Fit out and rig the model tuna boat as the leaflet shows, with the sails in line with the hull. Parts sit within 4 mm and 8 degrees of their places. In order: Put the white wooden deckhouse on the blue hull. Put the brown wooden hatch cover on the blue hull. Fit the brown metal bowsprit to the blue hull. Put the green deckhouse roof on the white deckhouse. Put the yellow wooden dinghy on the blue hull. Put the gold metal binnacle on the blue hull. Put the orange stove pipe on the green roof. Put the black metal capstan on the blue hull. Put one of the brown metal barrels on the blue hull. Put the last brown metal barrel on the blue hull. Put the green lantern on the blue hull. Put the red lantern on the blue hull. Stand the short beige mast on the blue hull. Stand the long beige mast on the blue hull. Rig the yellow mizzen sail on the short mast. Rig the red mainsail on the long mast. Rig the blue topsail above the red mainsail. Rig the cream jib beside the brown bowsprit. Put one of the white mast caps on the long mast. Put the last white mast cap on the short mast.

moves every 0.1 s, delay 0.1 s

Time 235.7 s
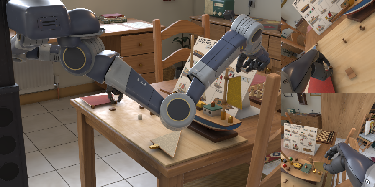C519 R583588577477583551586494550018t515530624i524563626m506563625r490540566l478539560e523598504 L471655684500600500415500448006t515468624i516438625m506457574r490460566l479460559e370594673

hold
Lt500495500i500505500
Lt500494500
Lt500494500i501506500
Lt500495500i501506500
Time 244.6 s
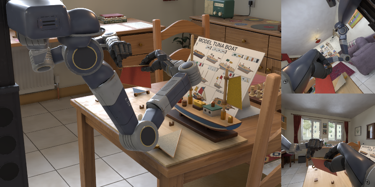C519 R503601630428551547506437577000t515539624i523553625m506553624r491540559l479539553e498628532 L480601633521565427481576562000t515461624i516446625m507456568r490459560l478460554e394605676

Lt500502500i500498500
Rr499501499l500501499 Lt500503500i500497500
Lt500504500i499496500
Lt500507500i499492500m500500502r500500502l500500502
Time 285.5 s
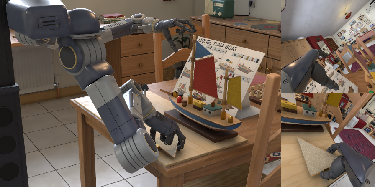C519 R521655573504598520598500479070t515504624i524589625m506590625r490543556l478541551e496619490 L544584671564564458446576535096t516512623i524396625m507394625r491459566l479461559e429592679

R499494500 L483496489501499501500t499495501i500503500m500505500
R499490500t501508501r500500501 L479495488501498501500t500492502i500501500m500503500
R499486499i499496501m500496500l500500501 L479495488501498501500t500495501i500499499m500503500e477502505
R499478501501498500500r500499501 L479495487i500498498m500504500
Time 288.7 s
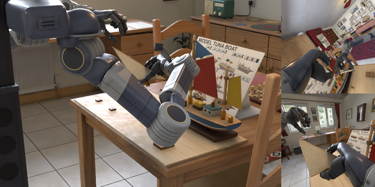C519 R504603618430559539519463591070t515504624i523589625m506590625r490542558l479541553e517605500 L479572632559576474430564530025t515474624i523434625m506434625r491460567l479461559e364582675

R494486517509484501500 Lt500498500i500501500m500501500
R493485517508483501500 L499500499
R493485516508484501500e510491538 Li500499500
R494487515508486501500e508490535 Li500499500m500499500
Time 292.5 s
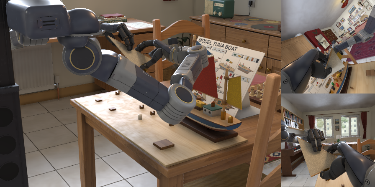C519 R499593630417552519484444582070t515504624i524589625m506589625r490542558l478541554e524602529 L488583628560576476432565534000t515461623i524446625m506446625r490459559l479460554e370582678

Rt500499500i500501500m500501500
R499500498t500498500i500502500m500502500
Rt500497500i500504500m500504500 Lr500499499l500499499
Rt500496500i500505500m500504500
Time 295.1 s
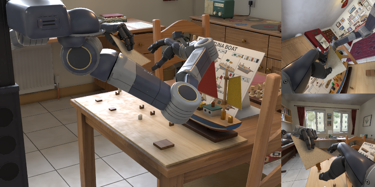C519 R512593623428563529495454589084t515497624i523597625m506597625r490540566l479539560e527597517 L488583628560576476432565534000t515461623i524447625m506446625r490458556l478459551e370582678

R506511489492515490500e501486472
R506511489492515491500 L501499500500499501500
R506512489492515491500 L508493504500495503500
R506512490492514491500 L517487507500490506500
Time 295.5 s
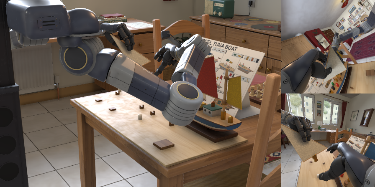C519 R515598619445576535511465593084t515497624i523597625m506597625r490540566l479539560e526592505 L488583628560576476431564533000t515461623i524447625m506446625r490458556l478459551e371581679

R506512490492514491500 L523484508499487508500e533456518
R506512490492515490500 L527485510499484508500e540475516
R505512490492515490500 L529493513498482508500
R505512490492515491500 L529502514498482508500
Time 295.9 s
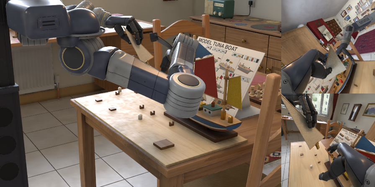C519 R519604615465587535527474593084t515497624i523597625m506597625r490540566l479539560e527582496 L497578632555583486420556519000t515460623i524447625m506446625r490458556l478459551e383565686

R505512491492515491500 L528511514499482508500
R505512491492515491500 L528517514499483508500
R505513491492515491500 L528520515499483509500e543494501
R506513491492515491500 L528521515499483509500e543493498
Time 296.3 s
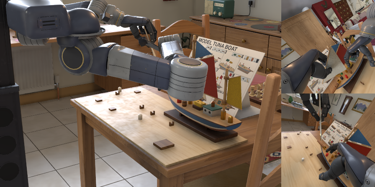C519 R522610611484594529544480587084t515497624i523597625m506597625r490540566l479539560e528572494 L510581639546589497411546496000t515460623i524447625m506446625r490458556l478459551e403561689

R506512492492515490500 L528521515499483509500e543493495
R506512492492515490500 L528521515499483509500
R505512492493514491500 L528520515499482509500
R504509494494512493500e506499520 L528520515499483509500
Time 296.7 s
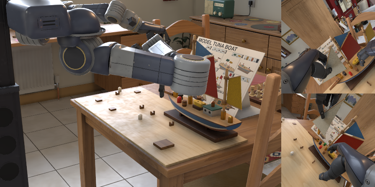C519 R526616607503598519561483578084t515497624i523597625m506597625r490540566l479539560e530571500 L523591646533594505410533472000t515460623i524447625m506446625r490458556l478459551e421558687

R502505496496507496500e504497514 L527520514499483509500
Re502498504 L525520514499484508500
R499500499 L517520509500490505500
L507519504500495503500
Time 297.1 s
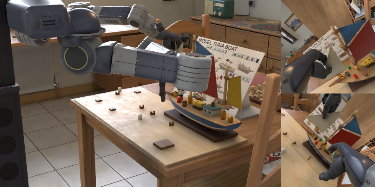C519 R528619605512598513568483571084t515497624i523597625m506597625r490540566l479539560e532571505 L534600653518598510416521449000t515460623i524447625m506446625r490458556l478459551e438558681

L501511501
hold
L498500500
Le500498500
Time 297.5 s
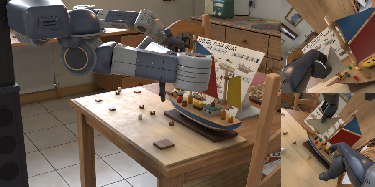C519 R528619605512598513568483572084t515497624i523597625m506597625r490540566l479539560e532571505 L537605654515598511418519446000t515460623i524447625m506446625r490458556l478459551e442561679

hold
hold
L499501499500501500500
L499503499499502501500
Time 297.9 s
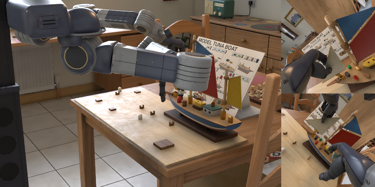C519 R528619605512598513568483572084t515497624i523597625m506597625r490540566l479539560e532571505 L537605654515598511418519446000t515460623i524447625m506446625r490458556l478459551e441560680

hold
hold
hold
L498500500
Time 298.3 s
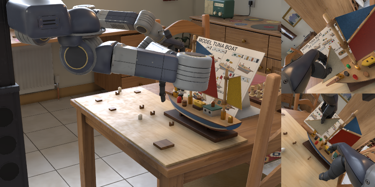C519 R528619605512598513568483572084t515497624i523597625m506597625r490540566l479539560e532571505 L536606654514598509417517447000t515460623i524447625m506446625r490458556l478459551e441561680

L498502500
L498503500
L499503499
L499503499
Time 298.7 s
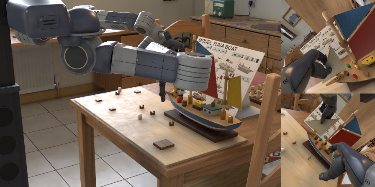C519 R528619605512598513568483572084t515497624i523597625m506597625r490540566l479539560e532571505 L536608654515598510417517447000t515460623i524447625m506446625r490458556l478459551e441562680

L499502499
L499501500
hold
hold
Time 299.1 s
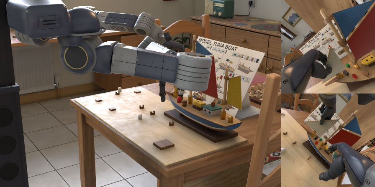C519 R528619605512598513568483572084t515497624i523597625m506597625r490540566l479539560e532571505 L536609654515598510417517447000t515460623i524447625m506446625r490458556l478459551e441562680

hold
L499501500
L499504499
L499505499
L499505499
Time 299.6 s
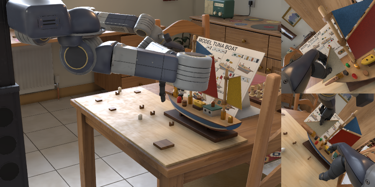C519 R528619605512598513568483572084t515497624i523597625m506597625r490540566l479539560e532571505 L536610654514598510417517447000t515460623i524447625m506446625r490458556l478459551e441563680

L499505500
L499504500
L499502500
hold
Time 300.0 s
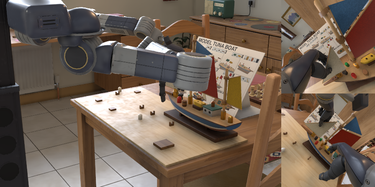C519 R528619605512598513568483572084t515497624i523597625m506597625r490540566l479539560e532571505 L536612654514598510417517447000t515460623i524447625m506446625r490458556l478459551e441564680

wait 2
Lt501491497i499506498m500505498r500499499
Lt500497499i500502499m500501499r500499500
Lt500501500i500499500m500499500r500501500
Lt500502500i500497500m500498500r500501500
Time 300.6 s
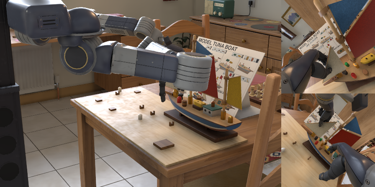C519 R528619605512598513568483572084t515497624i523597625m506597625r490540566l479539560e532571505 L536612654514598510417517447000t515461624i524446625m506446625r490457556l478459551e441565680

Lt500503500i500496500m500497500
Lt500504500i500495500m500495500r500500501
Lt500506500i500493500m500494500r500501504l501501504
Lm500495500l500501503
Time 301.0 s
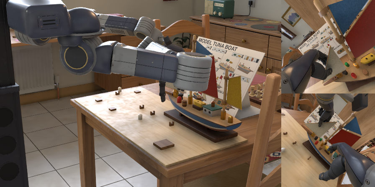C519 R528619605512598513568483572084t515497624i523597625m506597625r490540566l479539560e532571505 L536612654515598510417517447007t514464624i524442625m506442625r490458556l478459551e441565680

Lt501503501r500501506l500502505
Ll500501504
Lr500500504l501501504
hold
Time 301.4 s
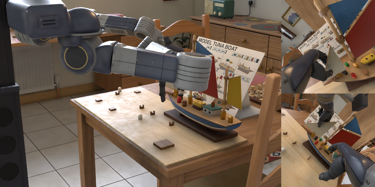C519 R528619605512598513568483572084t515497624i523597625m506597625r490540566l479539560e532571505 L536612654515598510417517447017t515469624i524437625m506437625r490460563l478461557e441565680

Lr500500502
Ll500500501
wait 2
Rt500498500i499502500m499493499
Rt500496500i496505500m498469490
Rt500493499i494507499m499456472
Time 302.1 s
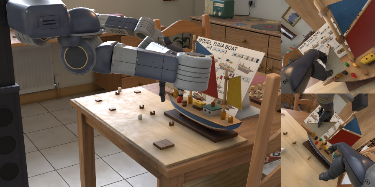C519 R528619605512598513568483572084t515496624i523598625m506591625r490540566l479539560e532571505 L536612654515598510417517447017t515469625i524437625m506437625r490460566l479461560e441565680

Rt500493499i493506499m501460459
Rt500495499i496503499m499479462
Ri498502499m501492478
Ri499501500m501498491
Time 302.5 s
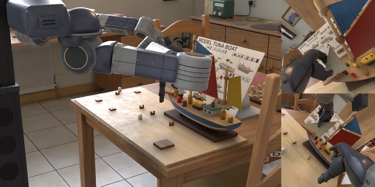C519 R528619605512598513568483572071t515488623i516605624m505545579r490540566l479539560e532571505 L536612654515598510417517447017t515469625i524437625m506437625r490460566l479461560e441565680

hold
hold
R495503504500501500500t500502501i499498501 L498493499e500495501
R491506509499502501500t500504501i500495501 L497486498e501490499
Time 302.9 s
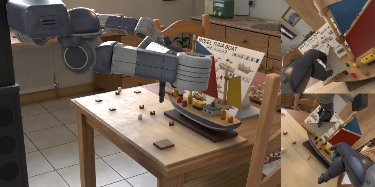C519 R528619605512598513568483571071t515488623i516606624m506543575r490540566l479539560e532571505 L536612654514598510417517447017t515469625i524437625m506437625r490460566l479461560e441565680

R490506511499502501500t500504501 L496481498e498489501
R491506511499502501500t500504501 L495477498e499489500
R490506510499502501500t500504501i500501500m500500499 L493472500500503500500e493487503
R490507510499503501500t500505501i499500500m500500497r500501498l500500498 L492468503500508500500e486486506
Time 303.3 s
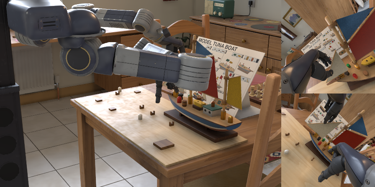C519 R524622610510599511570485570062t515493624i516597626m506543575r490540566l479539560e533573513 L535603653515598509417517447017t515469625i524437625m506437625r490460566l479461560e440560680

R490506510499503501500t500503500i500500499m500500499r500500501l501500500 L491468507500513500500
R490506511499502501500i500500499m500500501r500500501 L491471510500517500500
R490506511499502501500t500500499i500501499l500500501 L491472512500518500500
R490507510499502501500t500502499i500499498 L491472512500518500500
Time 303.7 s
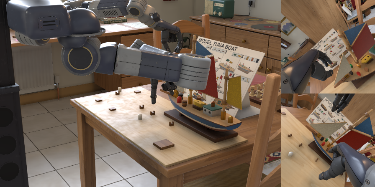C519 R520625615509599509573487567056t515497625i515594627m506543574r490540566l479539559e534575521 L531590657516598507408517466017t515469625i524437625m506437625r490460566l479461560e432555684

R491506510499502501500t500504500i500497498 L491472511500518499500e480498506
R491506510499502501500t500505500i500496498 L491472511499518500500
R490507510499502501500t500505500 L491471511500519500500
R490507510499502501500t500505500i500495500 L492472511500518500500
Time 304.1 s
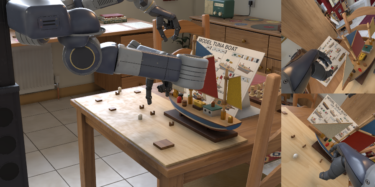C519 R516628619507599507575490565050t515501624i515590625m506543574r490540566l479539560e533578530 L528578662517598501402518492017t515469625i524437625m506437625r490460566l479461560e423554686

R491506510499503501500t500505500i500496500e497503519 L493476510500516500500
R491506510t500505500i500494500e497501518 L494481507500513500500
R491507509499502501500t500504500 L496489504500508500500
R491506509499502501500t500504500i500495500 L498495500
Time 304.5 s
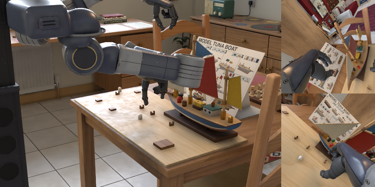C519 R512632624506600505578492562041t515507624i515584625m506544574r490540566l479539560e532579538 L525569666518598497403518514017t515469625i524437625m506437625r490460566l479461560e422556687

R491506510500502501500t500504500
R491506510500503501500t500504500i500495500
R491507509499503501500t500504500
R490507509499502501500t500504500i500495500
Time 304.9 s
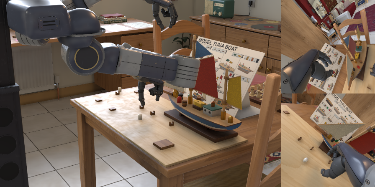C519 R508634629505600504580494559034t515512624i515579625m506544574r490540566l479539560e530582545 L525568666518598497403518515017t515469625i524437625m506437625r490460566l479461560e422556687

R490506510499502501500t500504500
R491506510499502501500t500504500i500496500e494501515
R491507509499502501500t500504500e494501514
R491507509499502501500t500504500i500496500e493503514
